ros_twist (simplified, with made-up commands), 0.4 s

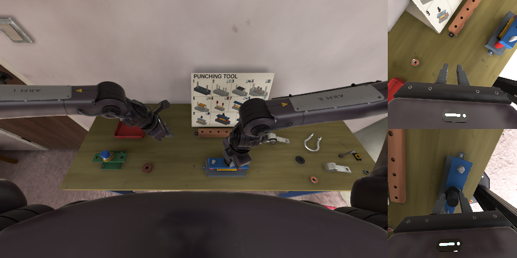R 313 -154 117, -1 -1 -100, -93 -36 1, 33. L 428 110 153, 21 -37 -90, -87 -49 0, 22. Base. Head 0 57. Camera 125 0 652, 54 0 -84, 0 -100 0

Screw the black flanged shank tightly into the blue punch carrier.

right_twist: {linear: {x: -0.001, y: -0.001, z: 0.001}, angular: {x: 0.01, y: 0.00, z: 2.07}}
right_gripper: {position: 0.033}
left_twist: {linear: {x: 0.000, y: 0.000, z: 0.000}, angular: {x: 0.00, y: 0.00, z: 0.00}}
left_gripper: {position: 0.022}
cmd_vel: {linear: {x: 0.000, y: 0.000}, angular: {z: 0.000}}
head: {pan: 0.00, tilt: 0.00}
